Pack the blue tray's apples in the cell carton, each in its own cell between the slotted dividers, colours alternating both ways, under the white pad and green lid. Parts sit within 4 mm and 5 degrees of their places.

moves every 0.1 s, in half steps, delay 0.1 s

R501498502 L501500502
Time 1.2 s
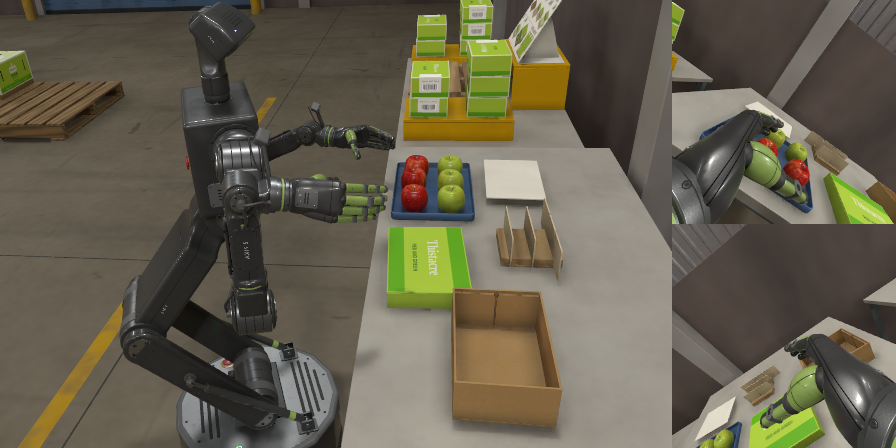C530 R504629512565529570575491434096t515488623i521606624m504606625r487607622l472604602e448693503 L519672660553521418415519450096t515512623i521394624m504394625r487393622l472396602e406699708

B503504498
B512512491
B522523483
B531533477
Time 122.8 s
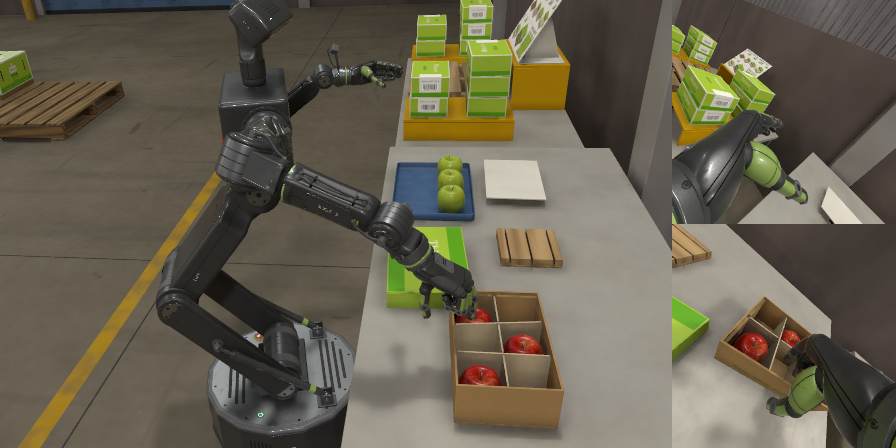C530 R542680477500600500599500487042t514508624i515586625m506543574r490540566l479539560e453611508 L537648749585522452448519417096t515512623i521394624m504394625r487393622l472396602e421688748

hold
hold
hold
R501516502
R501532502
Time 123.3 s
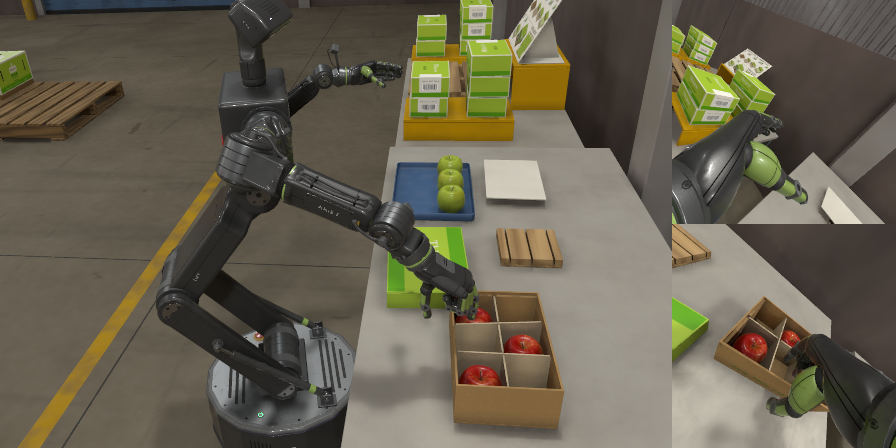C530 R543680477500600500599500487042t514508624i514586625m506543574r490540566l479539560e453611508 L537648749585522452448519417096t515512623i521394624m504394625r487393622l472396602e421688748

R501534502
R499528504
R501516510
R502502514
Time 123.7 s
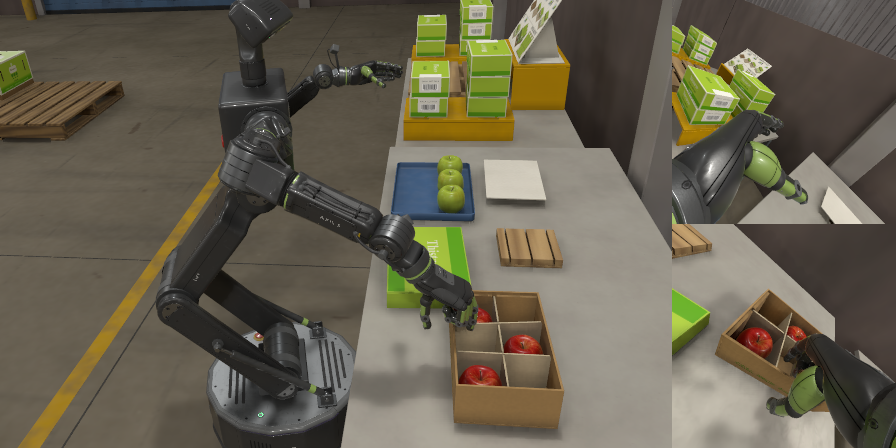C530 R543687478500600500599500487042t514508624i515586625m506543574r490540566l479539560e454614507 L537648748585522452448519417096t515512623i521394624m504394625r487393622l472396602e421688748

R502492514
R500484508
R499474502e499482504
R500462500
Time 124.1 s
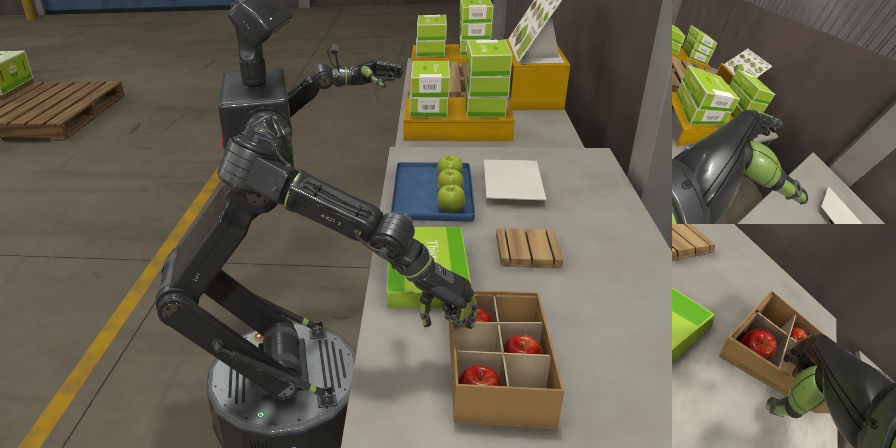C530 R543686480500600500599500487042t514508624i515586625m506543574r490540566l479539560e454613507 L537648749585522452448519417096t515512623i521394624m504394625r487393622l472396602e422688748

R500454500
R501454502
R501464502
R500480500
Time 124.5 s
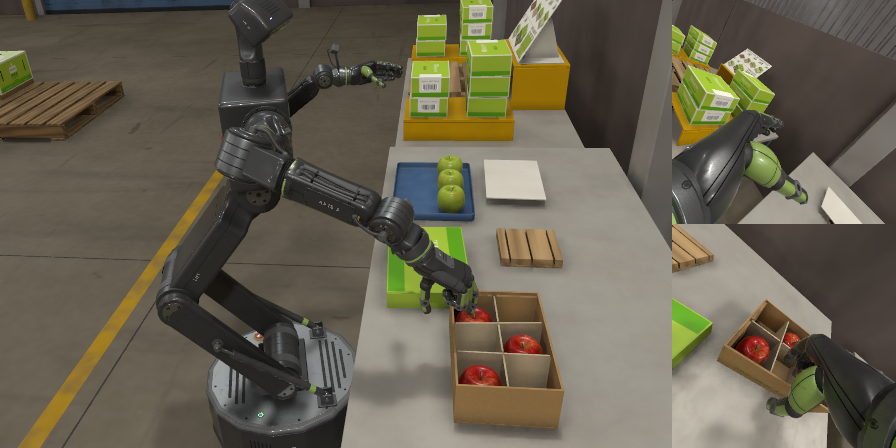C530 R543677480500600500599500487042t514508624i515586625m506543574r490540566l479539560e453609508 L537648749585522452448519417096t515512623i521394624m504394625r487393622l472396602e421688747

hold
R501496502
hold
R501498502
R501492502t501499500i501501500
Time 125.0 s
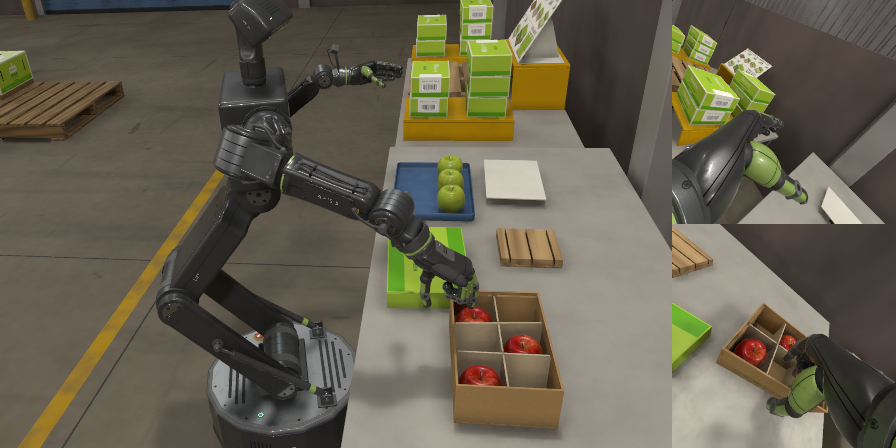C530 R543675479500600500599500487042t514508624i515586625m506543574r490540566l479539560e452608509 L537648749585522452448519417096t515512623i521394624m504394625r487393622l472396602e421688747

R501460502
R501426502i500501500
R501410502e496468514
R499408502
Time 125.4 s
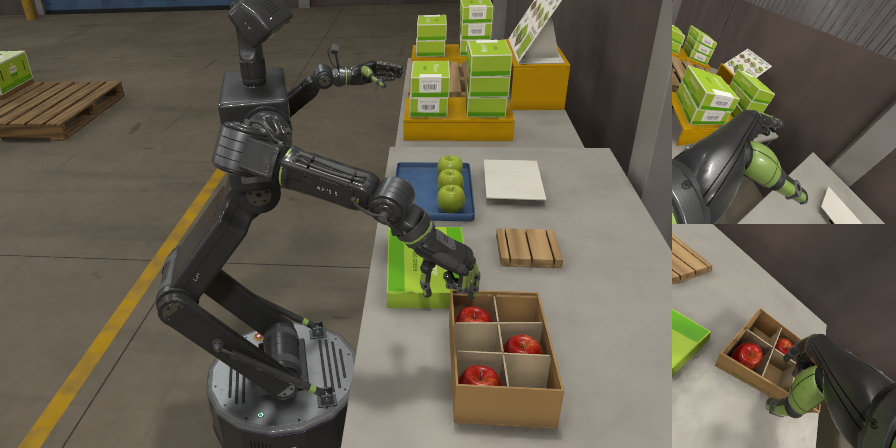C530 R543667479500600500599500487043t515507624i515587625m506543574r490540566l479539560e451605510 L537648748585522452448519417096t515512623i521394624m504394625r487393622l472396602e421688747

R499410504
R501410502
R502412499
R501412502e513470515
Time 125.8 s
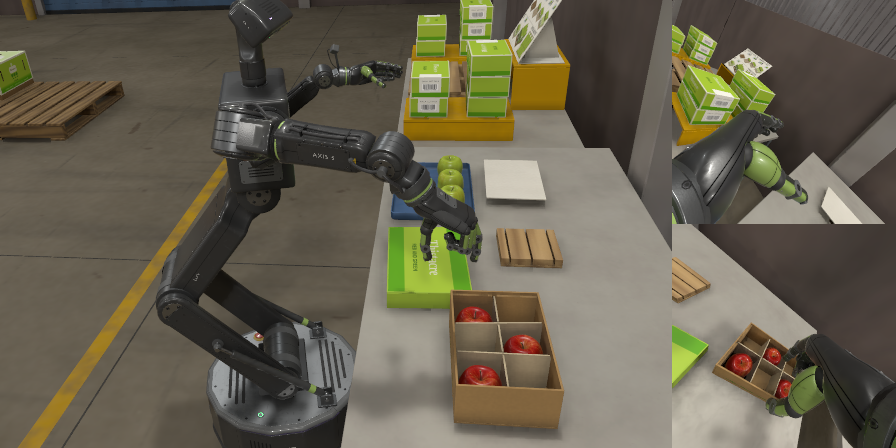C530 R543647480500600500599500487044t515507624i515587625m506543574r490540566l479539560e451599512 L537648749585522452448519417096t515512623i521394624m504394625r487393622l472396602e421688748

R501412502e516466518
R501416502
R501448502
hold
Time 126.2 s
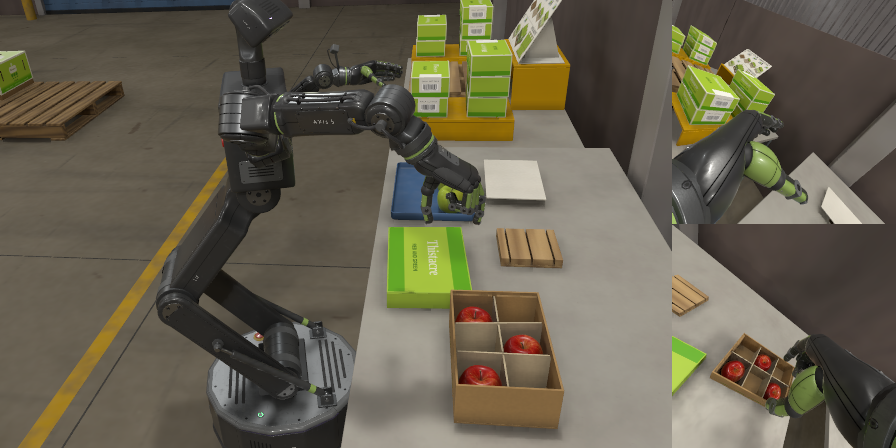C530 R543628480500600500599500487044t515507624i515587625m506543574r490540566l479539560e455593516 L537648749585522452448519417096t515512623i521394624m504394625r487393622l472396602e421688747

hold
hold
R501498502
hold
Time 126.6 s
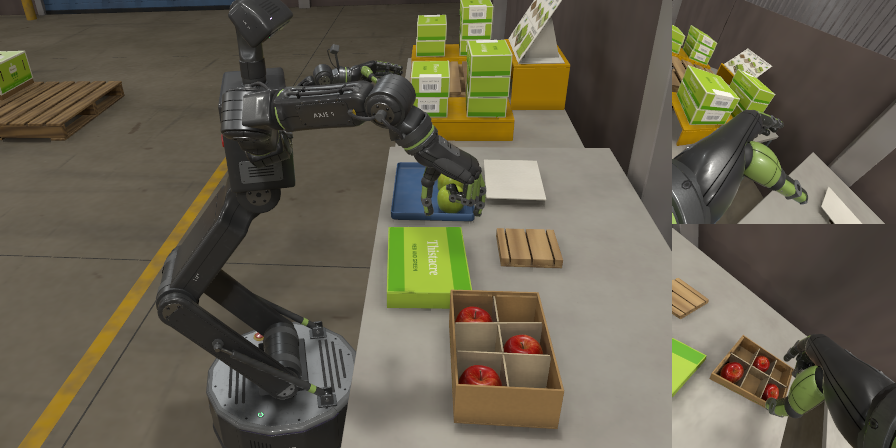C530 R543626480500600500599500487044t515507624i515587625m506543574r490540566l479539560e455593516 L537648749585522452448519417096t515512623i521394624m504394625r487393622l472396602e421688747

R499498502
R497502503504502499500
R495506504508504500500
R492510502510504499500e496520487
R490514503515504500500e491532484
